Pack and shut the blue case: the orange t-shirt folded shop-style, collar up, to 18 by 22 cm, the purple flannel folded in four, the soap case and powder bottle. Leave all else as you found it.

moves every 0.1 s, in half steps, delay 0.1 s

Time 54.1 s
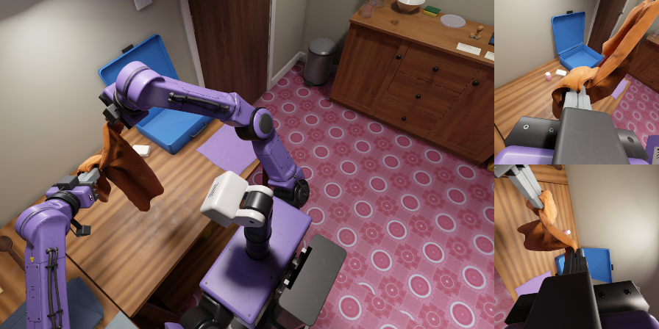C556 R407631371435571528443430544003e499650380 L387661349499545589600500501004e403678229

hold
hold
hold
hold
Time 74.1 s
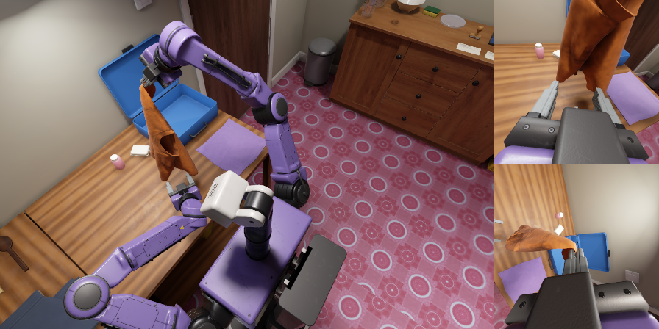C556 R422631405435571528443430544003e512656401 L428723378456538581588501548065e398678272

L496534528508464507497
L491538531509458510500
L487536531511456510497e551516609
L481532529511454512500e552520601
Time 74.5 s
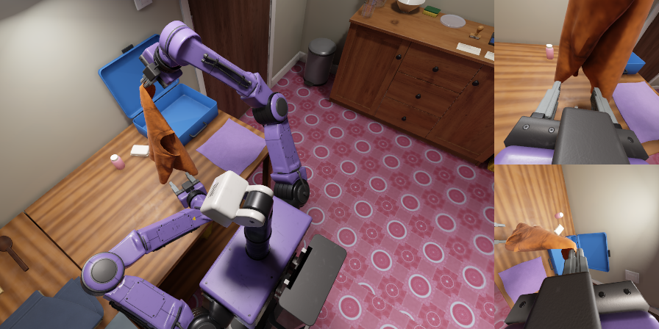C556 R422631406435571528443430544003e512656401 L427728382440533573578501563055e403678285

L476530526511454510497
L471526522511456510500
L467524520509458510500
L460520522507468509500
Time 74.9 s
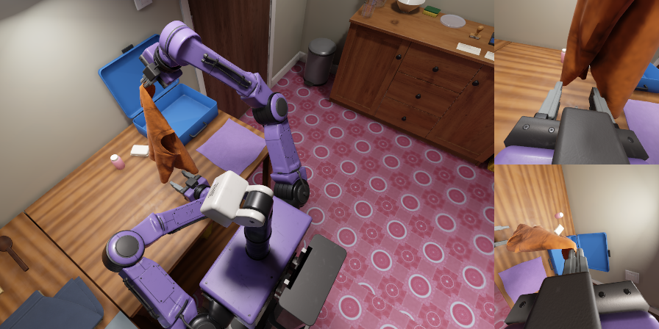C556 R422631406435571528443430544003e512656401 L423733386422525558560501580052e412681300

L451518525504476506496e517526531
L444514527503486503500e501526515
L440512526501490503500e492526506
L448508522501494503500
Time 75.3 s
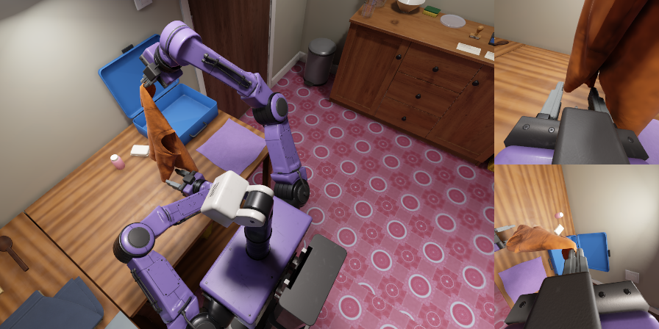C556 R422631406435571528443430544003e512656401 L415736390414521547548500588048e416685306

L458506517501496503500
L473504510
hold
L496500501500500500497
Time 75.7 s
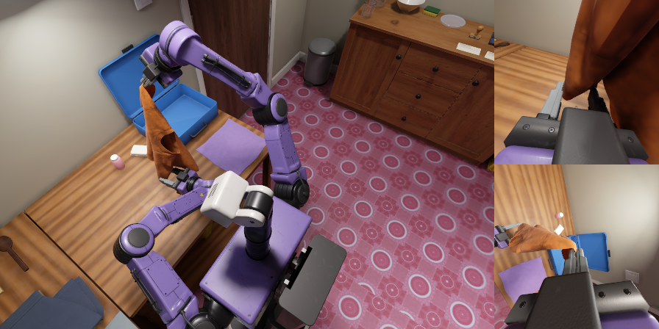C556 R422631406435571527443430544003e512656401 L409736393413520545546500589048e415687307

L498500499500500500496
hold
L500500500500500500503
hold
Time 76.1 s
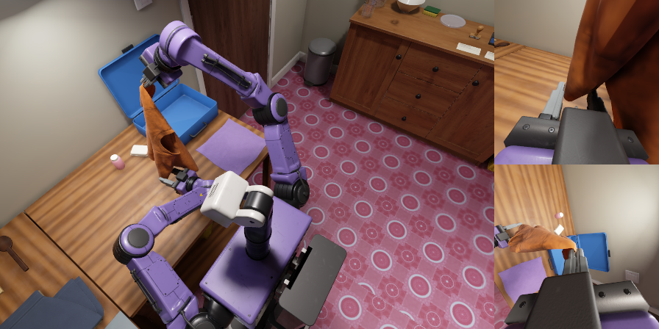C556 R422631406435571528443430544003e512656401 L408737393413520545546500589044e415687306

hold
hold
hold
hold
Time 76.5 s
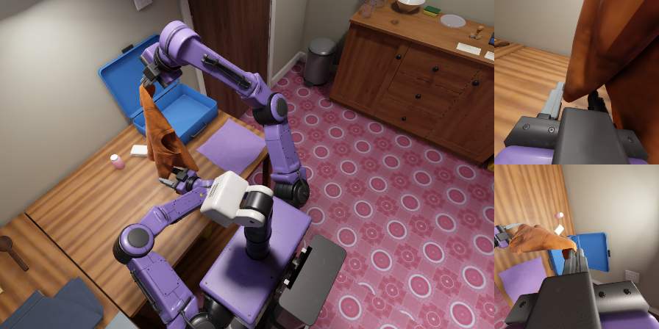C556 R422631406435571528443430544003e512656401 L408737393413520545546500589047e415687306

L497500501501498498495
L495500502501498498490
L494500504501498498490
L495500502500500500490
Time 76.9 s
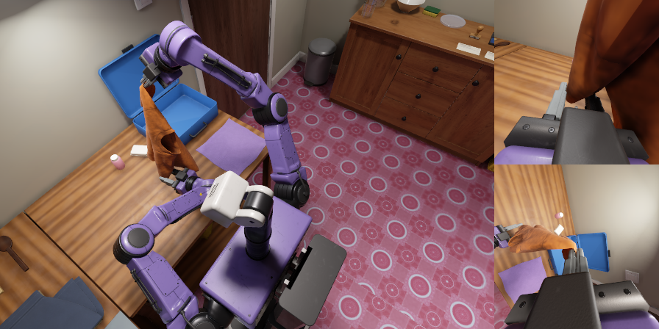C556 R422631406435571528443430544003e512656401 L408737393413520545546500589032e415687307

hold
hold
hold
hold
L500498500500500500490
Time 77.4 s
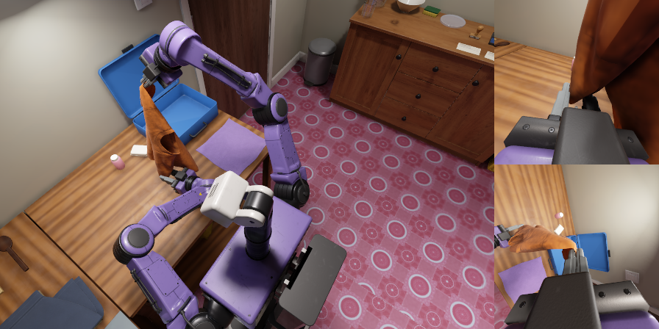C556 R422631405435571528443430544003e512656401 L407737394413520545546500589027e415687307

L500498500500500500490
L500498500500500500492
L501500498
hold
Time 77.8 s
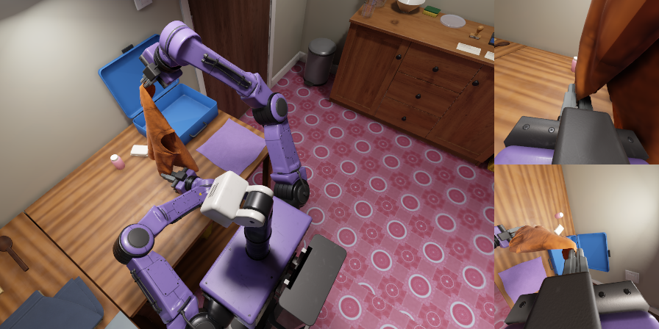C556 R422631406435571528443430544003e512656401 L407736394413520545546500589008e415687307

hold
L500500500
L500500500500500500495
hold
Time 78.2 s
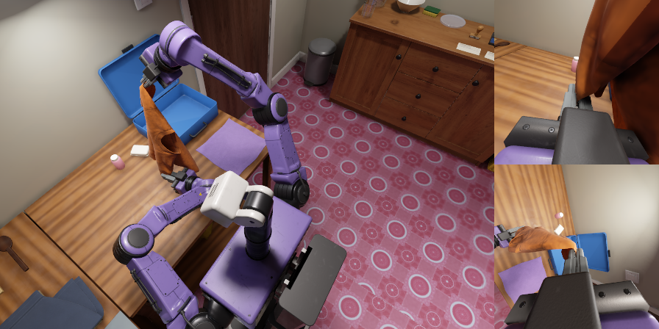C556 R422631406435571528443430544003e512656401 L408737394413520545546500589008e415687306

hold
hold
hold
hold
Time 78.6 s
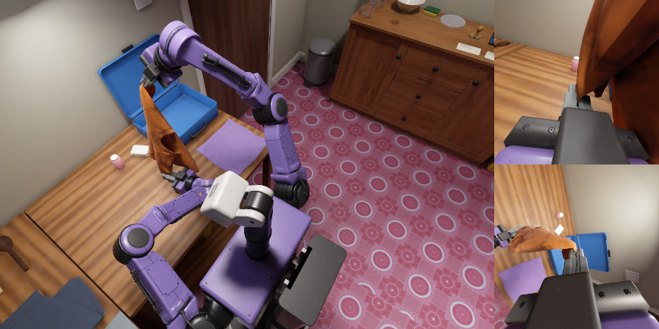C556 R422631406435571528443430544003e512656401 L408737394413520545546500589006e415687306

hold
hold
hold
hold
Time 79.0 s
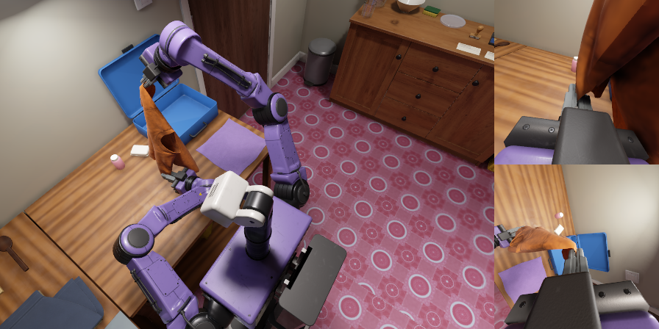C556 R422631406435571528443430544003e512656401 L408737394413520545546500589006e415687307

hold
hold
hold
hold
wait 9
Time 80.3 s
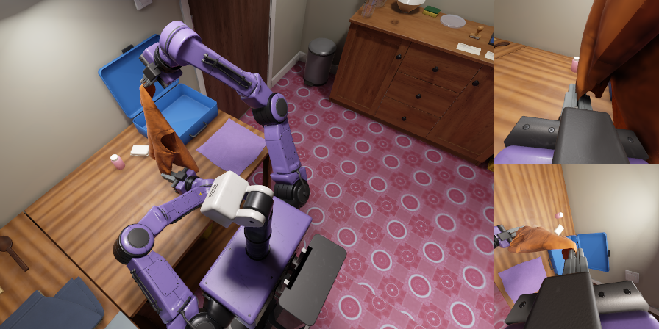C556 R422631406435571528443430544003e512656401 L408737394413520545546500589006e415687307

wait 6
R501500498501500498500 L494494487496504501500
R501502496 L484488473489508500500
R504506495499500496500 L472478452481512500500e459468437
R505508491499500496500 L461470436475516500500e448460412
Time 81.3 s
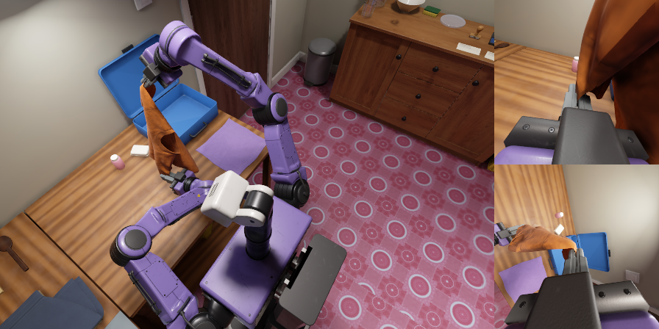C556 R423631406435571528443431543003e512656401 L406736392414521546548503588006e413686305

R508512490500500494500 L457462423470520500500e446456394
R508514490500500494500 L456460419470522502500e451454381
R510516489500502494500 L459456418468522501500e458458373
R510516489498502493500 L461454418468522501500e465464369
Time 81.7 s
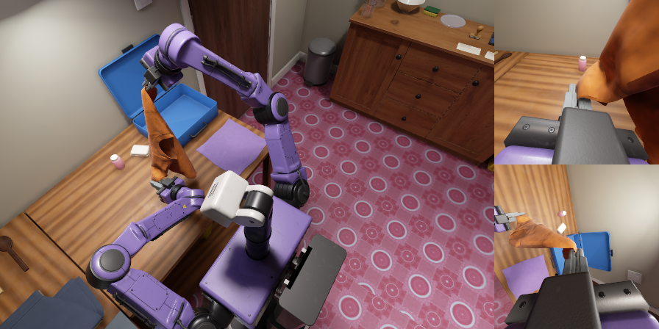C556 R424633404437573528441432544003e512656401 L400730380419528551557516581006e405679290

R511516487498502493500 L463452419466522501500e472472363
R511518487498500493500 L463450419465524503500
R511520487500500494500 L465448418465524503500
R513520488500500494500 L467446419465526503500
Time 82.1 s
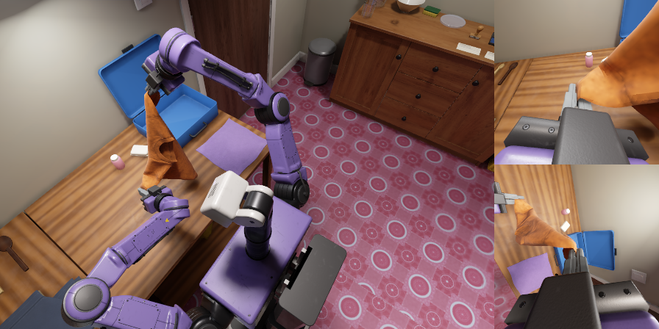C556 R425636402440575528439435545003e513656401 L394723368425537555566531568006e400674269

R513522488501502492500 L472444418463524502500
R515522488499502491500 L475444419463526502500
R513526486 L480442419463524502500e514512382
R515526486498500493500 L483440420464526500500e517520391
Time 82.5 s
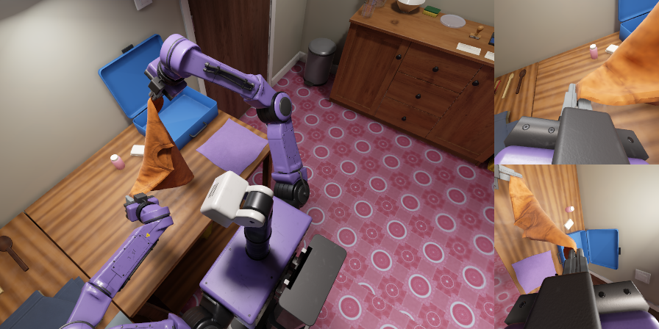C556 R427639400443577528436437545003e515656402 L389714355433547557574544552006e400673248

R516528484498500493500 L486436419464524500500e519520403
R516528484499500491500 L488436419464524500500e522520414
R516530484 L490434418463524502500
R516532484498500493500 L492434419463526502500
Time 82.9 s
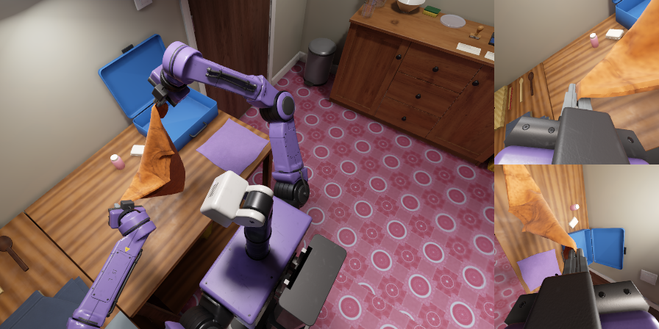C556 R429644398446580528434440546003e517656404 L387705342440557555579552532006e403676231

R518532485498500493500 L494432420463526502500
R519532483499502491500 L494430421461526501500
R519534483 L494430421461524501500
R519534481501502492500e511506510 L493428423461526501500
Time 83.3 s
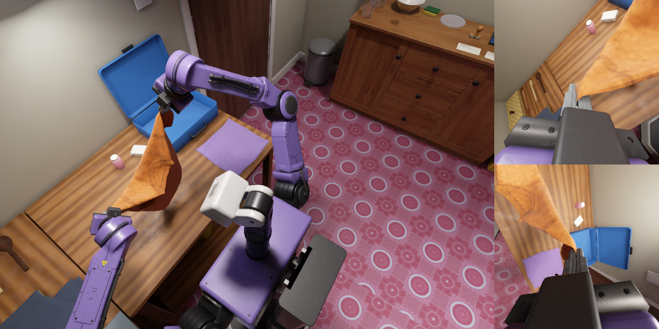C556 R432649395449582528432443546003e520657405 L385694330446567551581558510006e406679221

R521536482499500491500 L495428424461526501500
R521538482499500491500 L497426425460526501500
R522540480499500491500 L497424425459526503500
R524542479499502491500 L499422425459526503500e514472507
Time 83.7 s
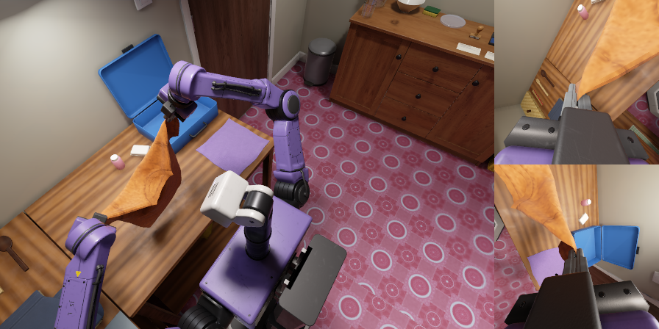C556 R435655393453584528430445546003e522658406 L385683318452576544580558487006e409678218

R525544477 L500420428459528503500e515468512
R525542477498502493500 L501422430459526503500e512468519
R522538480498500493500 L500432439463522502500e510470520
R518530485 L500444451471518503500e508474520
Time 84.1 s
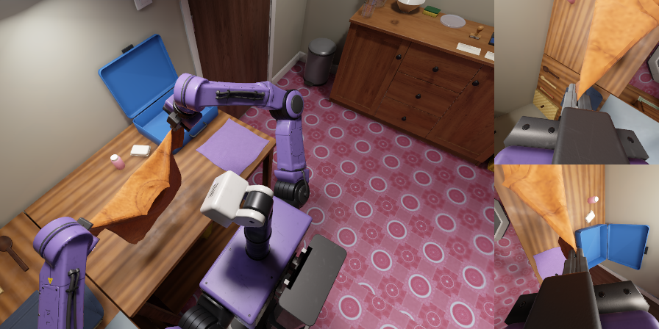C556 R439661389456586528429448547003e525659408 L384671307457584534576554463006e412673219

R512520491499500496500 L500462470
L499480485489506500500
hold
hold
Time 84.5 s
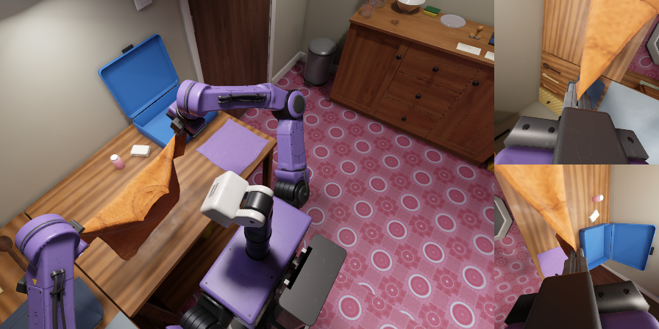C556 R441665387458587527428450547003e527659408 L384665302458586528573550453006e413670221

hold
hold
hold
hold
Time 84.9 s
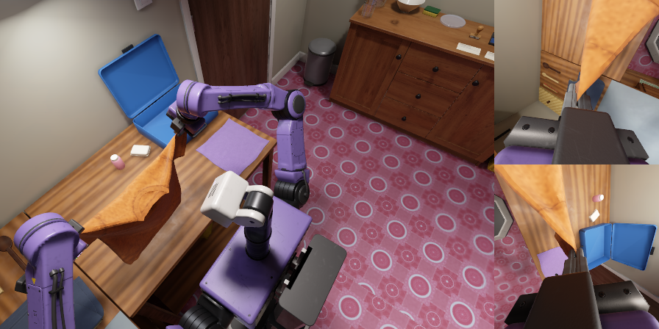C556 R441665388458587527428450548003e527659408 L384665302458587527573550453006e413670221

hold
hold
hold
hold
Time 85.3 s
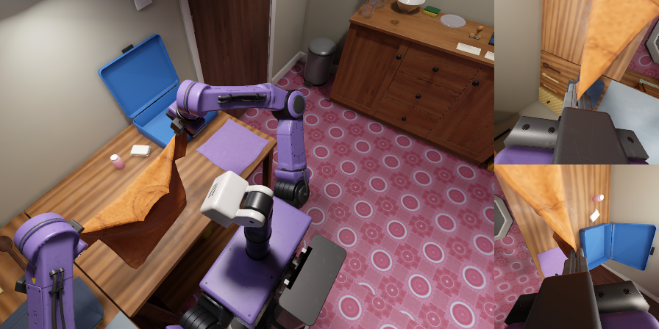C556 R441665388458587527428450548003e527659408 L384665302458587527573550453006e413670221

hold
hold
hold
hold
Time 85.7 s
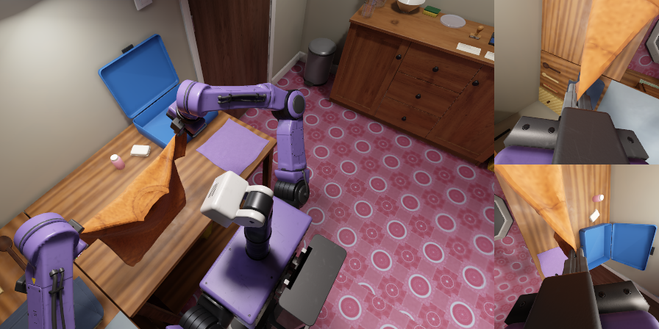C556 R441665388458587527428450548003e527659408 L384665302458587527573550453006e413670221

hold
hold
hold
hold
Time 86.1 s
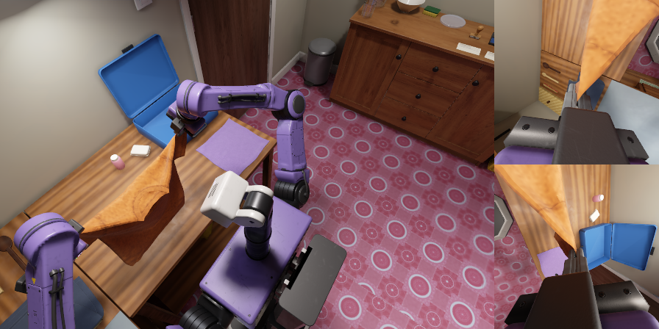C556 R441665388458587527428450548003e527659408 L384665302458587527573550453006e413670221

hold
hold
hold
hold
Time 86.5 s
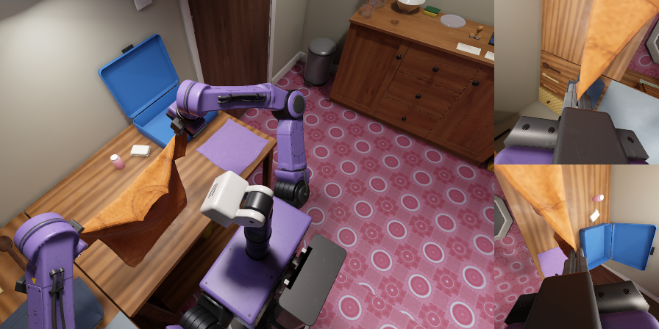C556 R441665388458587527428450548003e527659408 L384665302458587527573550453006e413670221

hold
hold
hold
hold
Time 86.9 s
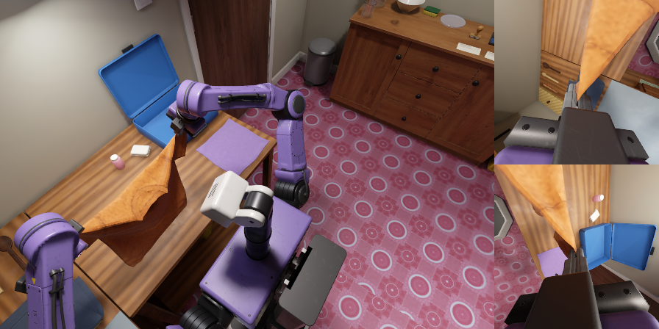C556 R441665388458587527428450548003e527659408 L384665302458587527573550453006e413670221

hold
hold
hold
hold
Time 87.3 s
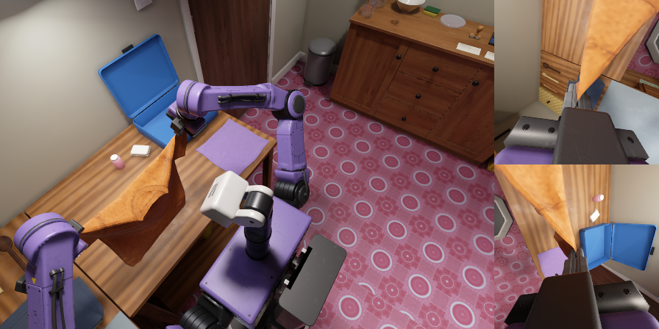C556 R441665388458587527428450548003e527659408 L384665302458587527573550453006e413670221

hold
hold
hold
hold
